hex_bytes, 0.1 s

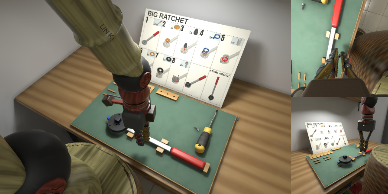R -45 561 319, 0 100 -1, -26 0 -97, 7. Camera 654, -4 75 66, 100 6 0

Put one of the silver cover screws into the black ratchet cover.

7C07D87FA8027FB5DAFF2
